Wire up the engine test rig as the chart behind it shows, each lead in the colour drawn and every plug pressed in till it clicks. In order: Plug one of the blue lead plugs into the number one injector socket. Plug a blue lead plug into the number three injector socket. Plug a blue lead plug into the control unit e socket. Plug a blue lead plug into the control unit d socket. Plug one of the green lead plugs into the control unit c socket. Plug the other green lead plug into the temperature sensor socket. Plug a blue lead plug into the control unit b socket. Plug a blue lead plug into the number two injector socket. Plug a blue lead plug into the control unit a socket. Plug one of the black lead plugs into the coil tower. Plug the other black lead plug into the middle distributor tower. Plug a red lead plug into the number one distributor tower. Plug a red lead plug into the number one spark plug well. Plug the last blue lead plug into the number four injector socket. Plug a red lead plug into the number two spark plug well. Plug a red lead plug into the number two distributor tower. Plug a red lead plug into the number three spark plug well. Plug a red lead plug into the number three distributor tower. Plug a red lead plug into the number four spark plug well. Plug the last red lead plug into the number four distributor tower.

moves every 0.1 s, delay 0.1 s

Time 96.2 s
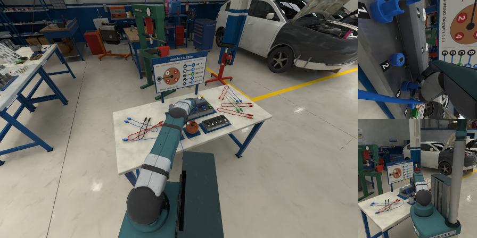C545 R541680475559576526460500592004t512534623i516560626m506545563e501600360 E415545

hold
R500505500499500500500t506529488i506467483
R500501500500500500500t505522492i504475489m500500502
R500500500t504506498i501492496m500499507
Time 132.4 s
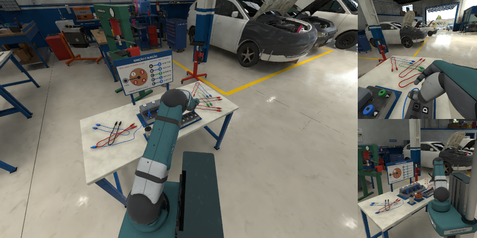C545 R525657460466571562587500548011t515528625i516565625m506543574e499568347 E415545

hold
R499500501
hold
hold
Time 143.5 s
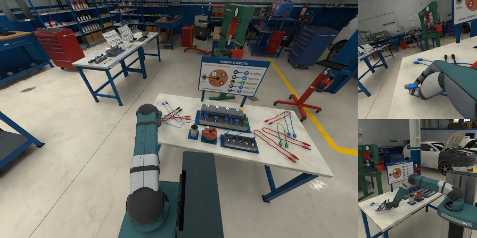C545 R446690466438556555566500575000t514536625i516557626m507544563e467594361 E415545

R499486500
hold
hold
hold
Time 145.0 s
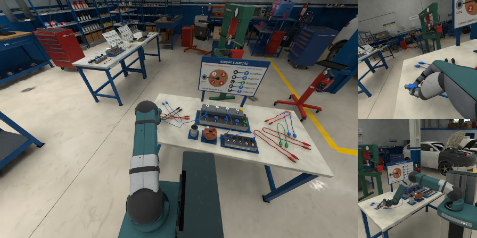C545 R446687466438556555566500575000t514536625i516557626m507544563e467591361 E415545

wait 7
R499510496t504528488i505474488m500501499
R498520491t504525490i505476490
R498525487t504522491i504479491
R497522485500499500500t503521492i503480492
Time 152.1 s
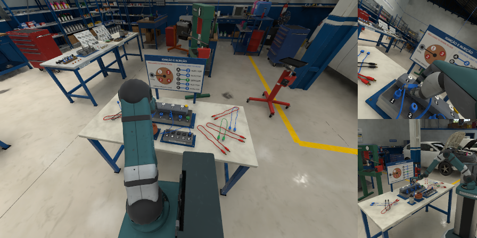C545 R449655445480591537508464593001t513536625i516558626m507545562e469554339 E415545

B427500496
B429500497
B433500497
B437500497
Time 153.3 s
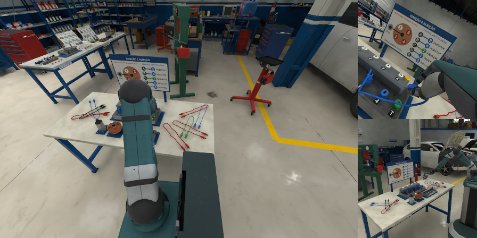C545 R449655445480591537508464593001t513536625i516558626m507545562e469554339 E415545

B486500500
B493500500
hold
hold
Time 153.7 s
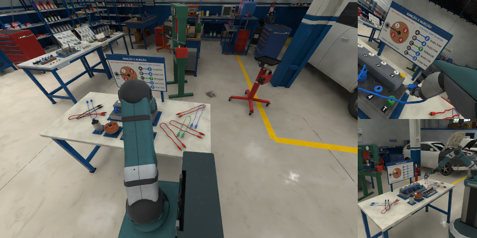C545 R449655445480591537508464593001t513536625i516558626m507545562e469554339 E415545

hold
hold
hold
hold
hold
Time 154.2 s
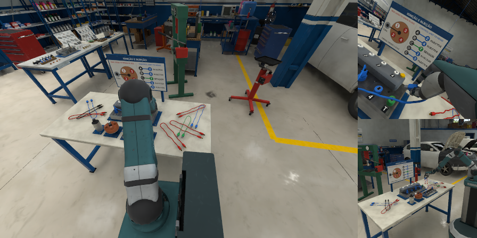C545 R450655445480591537508464593001t513536625i516558626m507545562e469554339 E415545

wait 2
R480500493501493494500
R461501486501485488500
R450501482502481484500
R451501482503481484500
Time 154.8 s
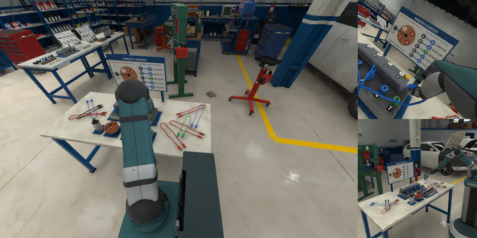C545 R440655442486592536492463593001t513536625i516558626m507545562e464553337 E415545

R451501482503481485500
R450502482503481485500
R449502481504481485500
R449502481505481486500
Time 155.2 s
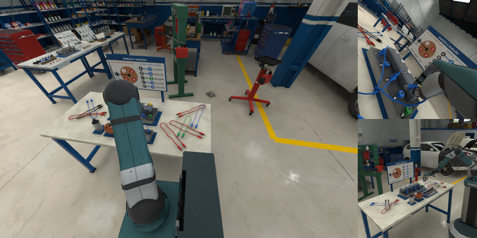C545 R421656435496593538459464584001t513536625i516558626m507545562e457553335 E415545

R450502481505481486500
R450502481505481486500
R450502480506481486500
R453501481506482487500
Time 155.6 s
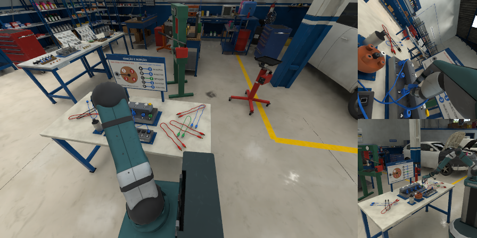C545 R401657428504590544432470567001t513536625i516558626m507545562e449554332 E415545

R469501487504488492500
hold
hold
hold
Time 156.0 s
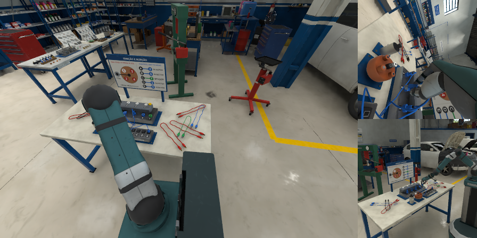C545 R392657424506587549420474555001t513536625i516558626m507545562e446555331 E415545

B496500500
B487500499
B472500499
B458500499
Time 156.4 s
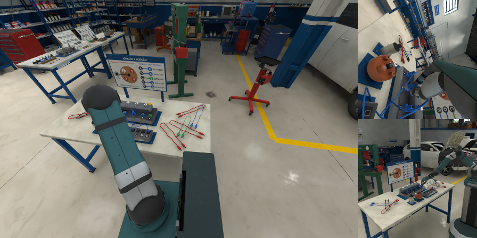C545 R392657424506587549420474555001t513536625i516558626m507545562e448555331 E415545

B447500500
B440500499
B436500499
B436500499
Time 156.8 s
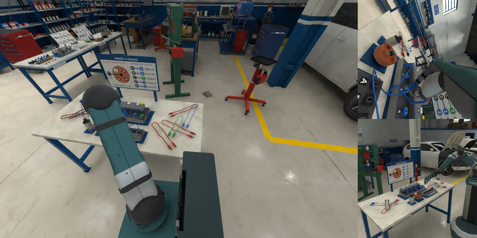C545 R392657424506587549421474555001t513536625i516558626m507545562e449555331 E415545

B441500500
B449500500
B462500500
B476500500
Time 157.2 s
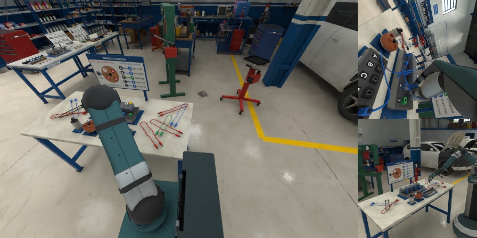C545 R391657424506587549421474555001t513536625i516558626m507545562e446555331 E415545

hold
hold
hold
hold
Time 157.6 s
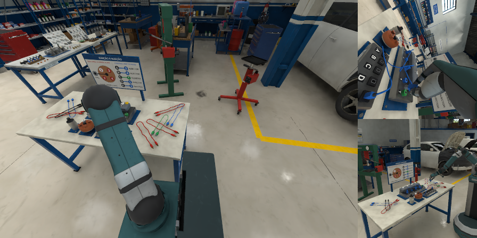C545 R391657424506587549421474555001t513536625i516558626m507545562e446555331 E415545

hold
hold
hold
hold
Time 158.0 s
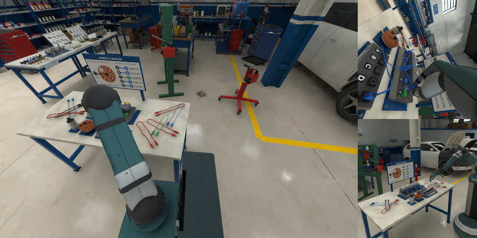C545 R391657424506587549421474555001t513536625i516558626m507545562e446555331 E415545

R493502495503494494500
R485505490506488489500
R481507487508485486500
R482510487508485486500
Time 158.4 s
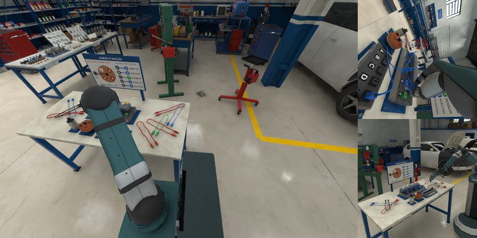C545 R388658422509583555413480545001t513536625i516558626m507545562e443555331 E415545

R484521488508486488500
R485532489507488490500
R490537493504492493500
R495534497
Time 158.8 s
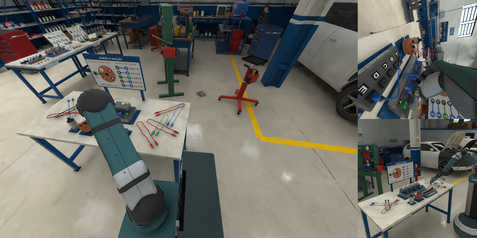C545 R382665418511576564404490528001t513536625i516558626m507545562e439559332 E415545

R499528498
R499522498
R499512499
hold
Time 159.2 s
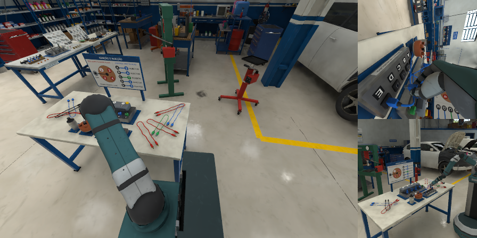C545 R381678417511575565403493525001t513536625i516558626m507545562e435567336 E415545

hold
hold
R500504500501500501500
R501508500501501502500
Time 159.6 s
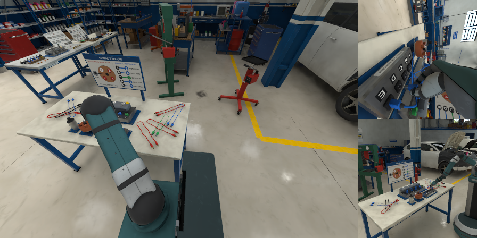C545 R381679417511575566404492525001t513536625i516558626m507545562e434568337 E415545

R501509500500501502500
R500506500
R500505500
R500504500
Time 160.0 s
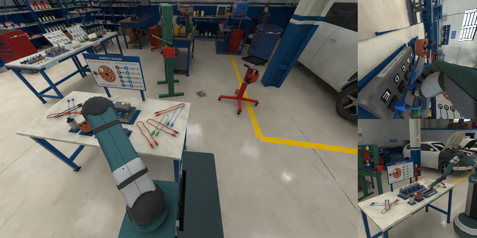C545 R381682417510575566404490526001t513536625i516558626m507545562e434570338 E415545

R500504500
R500504500
R499503501497500498500
R499502501496500497500
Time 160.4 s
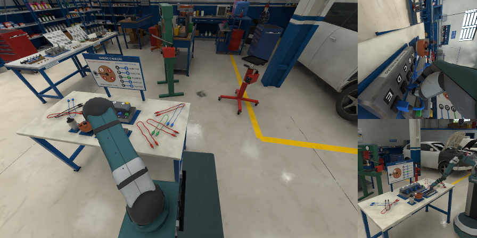C545 R381683417511576565404492526001t513536625i516558626m507545562e433571338 E415545

R500501500500498497500
R501502498505497500500
R502503497506500504500
R503503499503503508500
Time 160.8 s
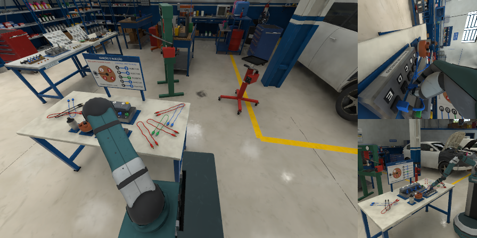C545 R381684417510573567403491524001t513536625i516558626m507545562e433571339 E415545

R503502502497506507500
R501502503492506504500
R500502502494503501500
R500503500499500498500
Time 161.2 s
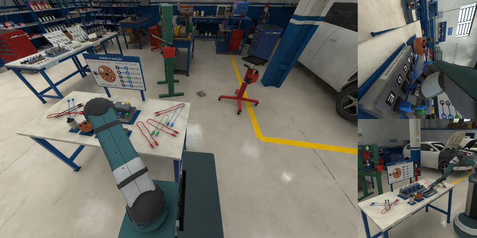C545 R381684418509578562406486531000t513536625i516558626m507545562e433571339 E415545

R500503500501498498500
hold
hold
Rt505517494i503484494
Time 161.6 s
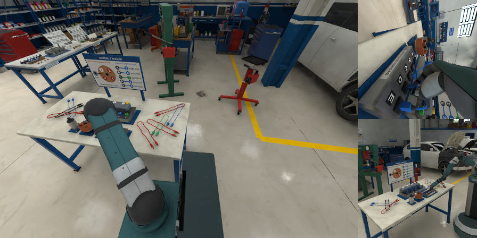C545 R381684418509577563405487530001t513536625i516558626m507545562e433572339 E415545

Rt505520492i503480492m500500501
R501504500t506529487i505471486
R501506500t507533484i507467483
R501507499t507533484
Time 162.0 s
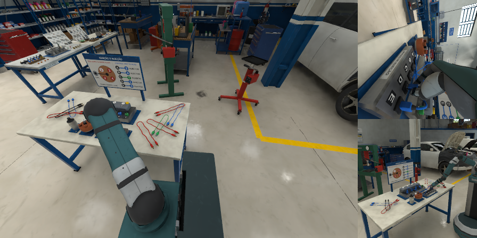C545 R381685418509577564405487530000t513537624i516558626m507545563e433572339 E415545

R501508499
R501510499
R501511499
R501512499
